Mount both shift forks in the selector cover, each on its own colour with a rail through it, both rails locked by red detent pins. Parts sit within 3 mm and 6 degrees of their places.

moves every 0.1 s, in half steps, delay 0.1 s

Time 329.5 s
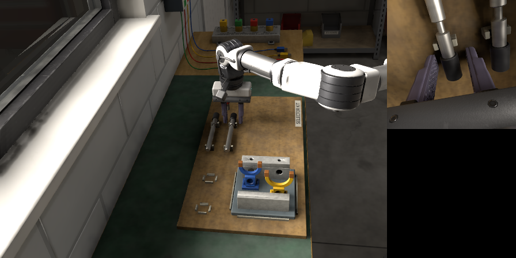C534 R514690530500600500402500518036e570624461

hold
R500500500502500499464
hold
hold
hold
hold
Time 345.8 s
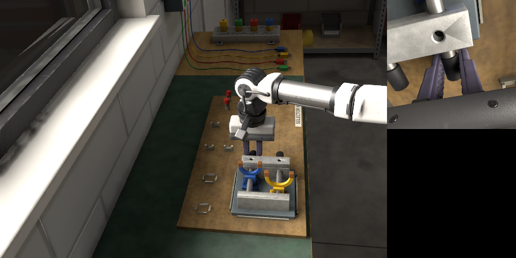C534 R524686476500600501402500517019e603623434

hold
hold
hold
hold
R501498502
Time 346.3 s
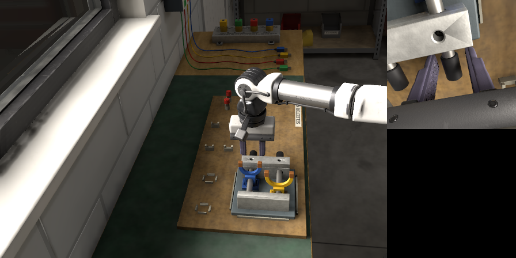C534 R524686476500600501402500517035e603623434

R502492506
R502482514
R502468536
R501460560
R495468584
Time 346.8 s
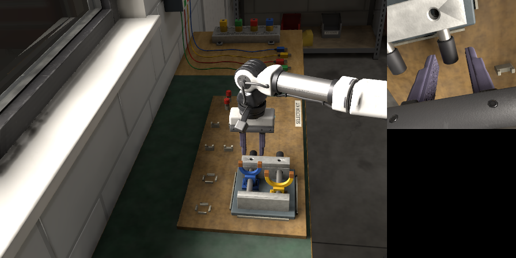C534 R524681481500600501402500517035e602621436

R485482597
R480492605
R478494606
R478494606
R478494606
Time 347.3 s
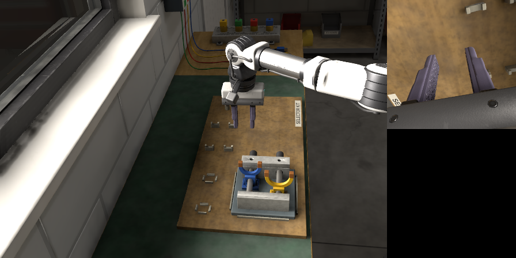C534 R520677507501600500402501517035e588617446

R480496605
R480496605
R478498604
R479500603501500502500
R481506596
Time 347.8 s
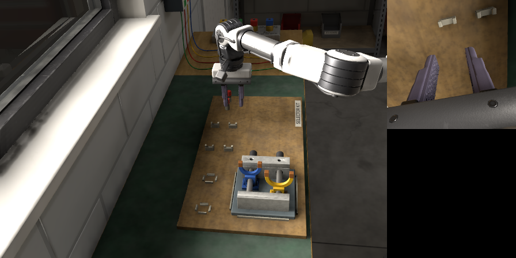C534 R514676535501600500402501517035e571616463

R484508582
R488508557
R493506535
hold
hold
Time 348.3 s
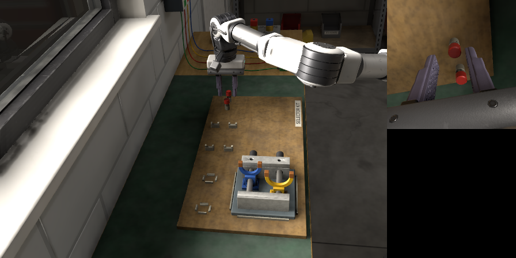C534 R511678551500600500402500517035e562617478

hold
R500500500
R498500501500500500497
R498506501
R497514499502500499500
R496524500
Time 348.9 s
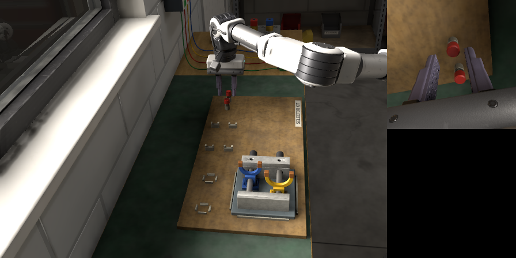C534 R511678551500600500401500517032e562617478

R496530500
R498526501
R500518500
R500508500
hold
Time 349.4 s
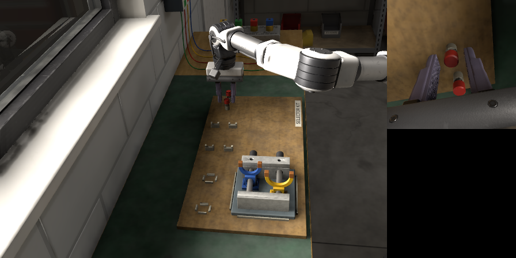C534 R510685551500600501402500517032e561621478

hold
R500500500500500500468
hold
hold
hold
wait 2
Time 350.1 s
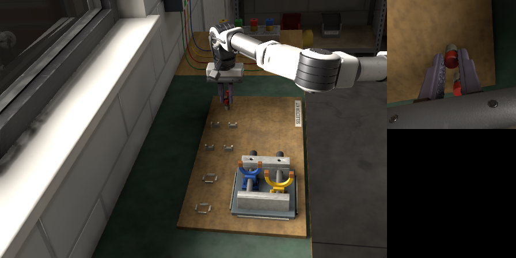C534 R510685551500600501402500517017e561621478

R500498500
R500488500
R500476500
R500464500
R503458497
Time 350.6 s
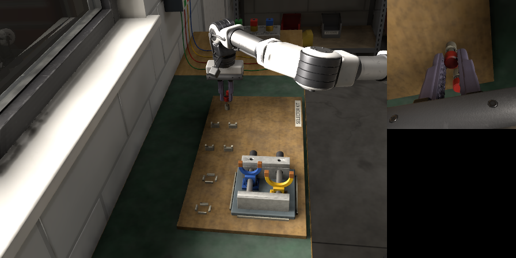C534 R510682551500600501402500517017e562620478

R506460483
R514468464
R525476438
R534484415
R538488402
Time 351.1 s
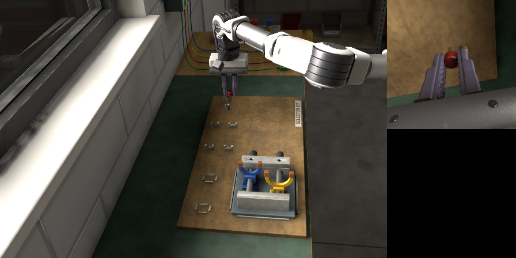C534 R514673542500600501401500517017e566615472

R539488400
R540488402
R540488402
R539488400497500499500
R539488400
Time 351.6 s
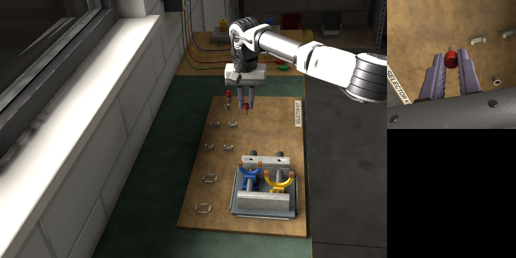C534 R524670516500600501401500517017e583613451

R539488400
R539488400
R539488400
R537488401
R535490400
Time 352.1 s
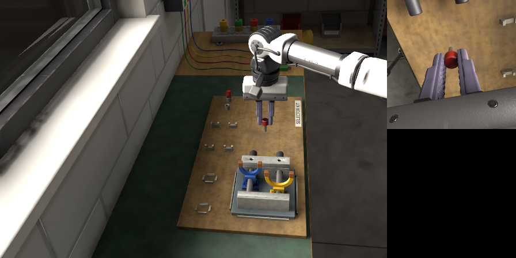C534 R535667489500600501402500517017e604614437

R528494400
R515502405
R505510418
R498512442
R496508465
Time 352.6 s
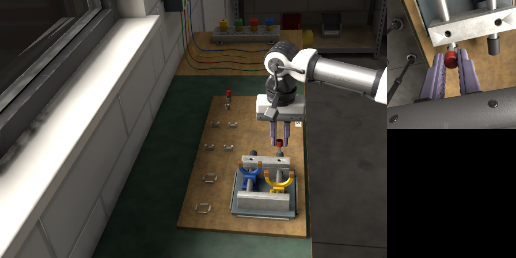C534 R540667466500600501402500517017e620618430

R498502484
hold
R500500500
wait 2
R499504503
R497508503
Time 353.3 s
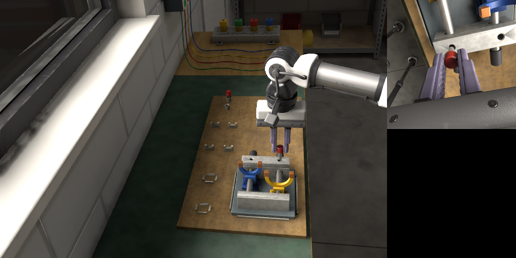C534 R540668462500600501402500517017e622619429

R498510501
R500510500
R500510500
R500512500
R500510500
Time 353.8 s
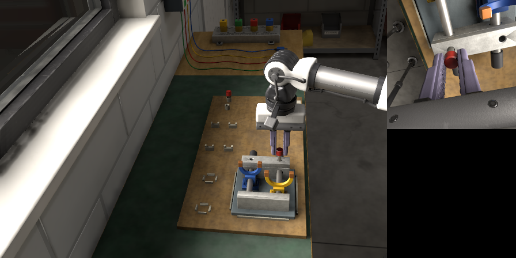C534 R539670463500600500402500517017e621620429

R500510500
R498510501
R498510501
R498510501
R500510500
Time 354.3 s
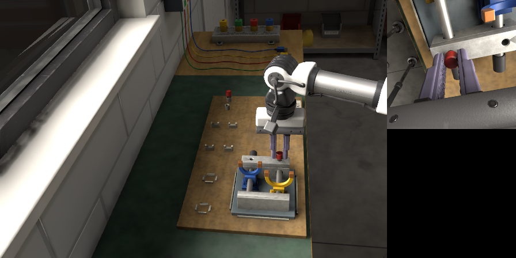C534 R539673463500600500402500517017e621621428

R498510501
R498510501
hold
hold
R500500500
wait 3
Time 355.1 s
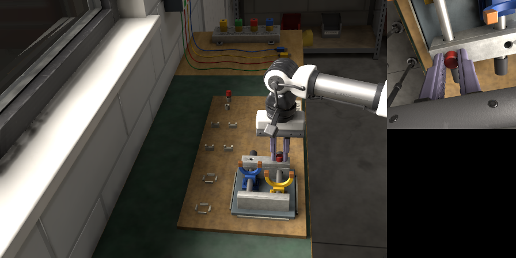C534 R539675463500600501402500517017e622622428

R500500500500500500517
hold
hold
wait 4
R500490504
R500480511
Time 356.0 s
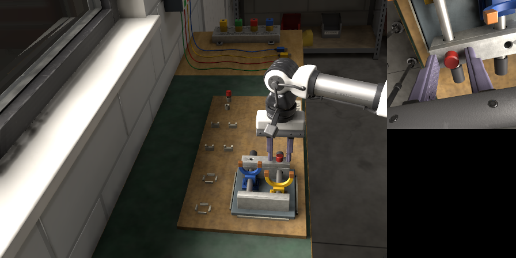C534 R539675463500600501402500517034e622622428

R496474528
R492474549
R483484576
R475496597
R470502607
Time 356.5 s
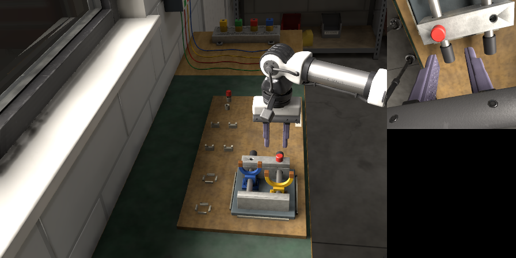C534 R538669473500600500402500517034e616618431

R472504611
R472502613
R471502613
R470502612
R470504612
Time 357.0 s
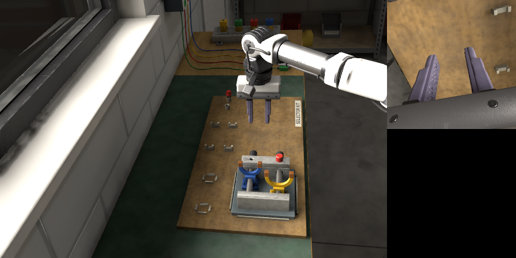C534 R530670501500600500401500517034e595615441

R470502612
R470502612
R472502611
R472502613
R472508611503500501500
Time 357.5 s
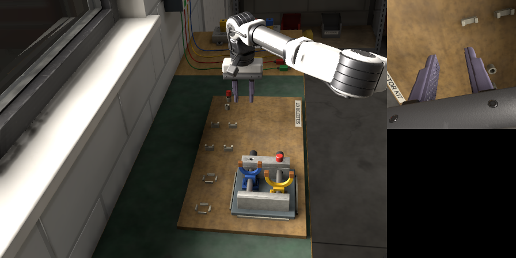C534 R522671531501600500401501517034e575614460

R471514609
R472524602
R477530592
R483528565
R490520539
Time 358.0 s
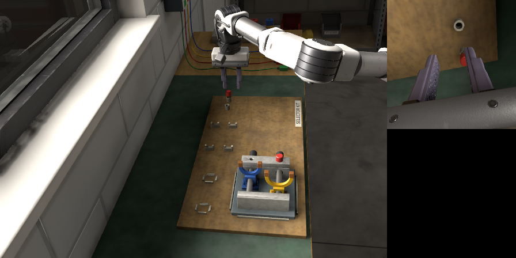C534 R514675558501600501401501517034e561617482

R494510517501500502500
hold
hold
hold
R498506501
R497512499
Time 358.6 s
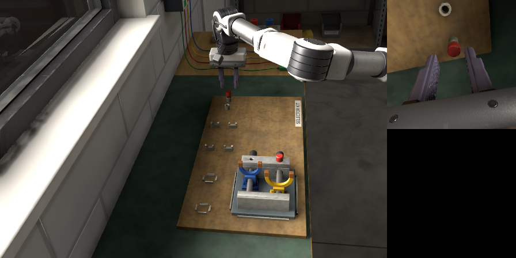C534 R513678563500600501401500517034e559618486

R496522500
R496530500
R498528501
R500518500
R500508500
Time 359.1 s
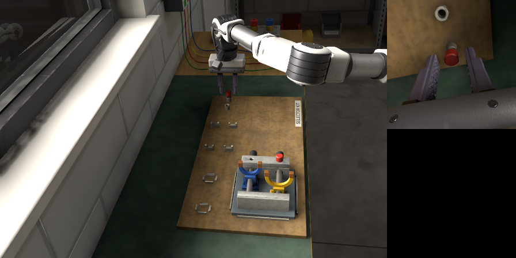C534 R512684563500600501401500517034e558621487

hold
hold
hold
R500500500500500500467
hold
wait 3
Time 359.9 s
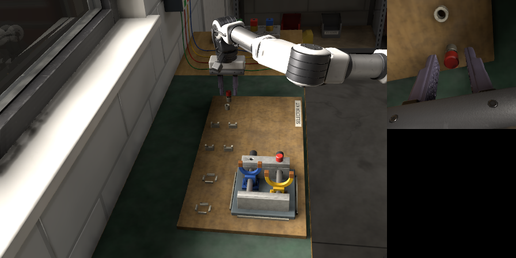C534 R512685563500600501401500517031e558621487

hold
hold
hold
R500494500
R500484500
R500470500
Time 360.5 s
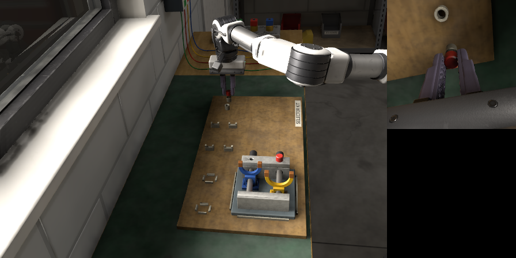C534 R512684563500600501401500517017e558621487

R502458499
R502456488
R503462471
R507472443
R511482416
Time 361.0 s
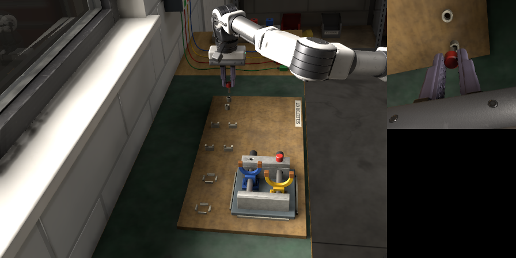C534 R513674559500600501402500517017e560617485

R512486398
R514488391
R516488390
R514488391
R513488389
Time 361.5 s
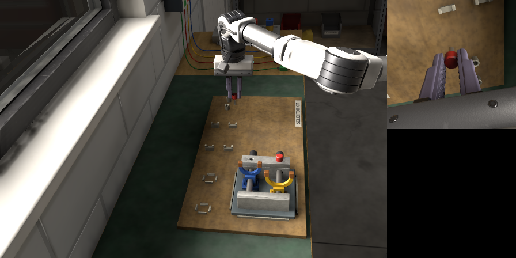C534 R516671532500600501401499517017e571615464

R513488389
R516488390
R514488391497500499500
R514488391
R514488391
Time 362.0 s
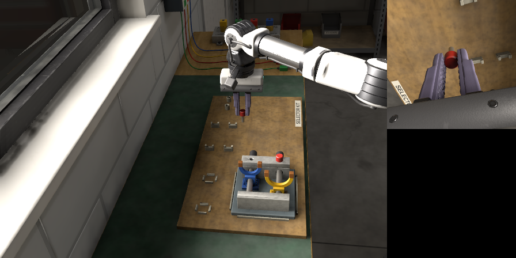C534 R520667503500600501402500517017e587615447

R514488391
R511492390
R505498394
R499506403
R494510422
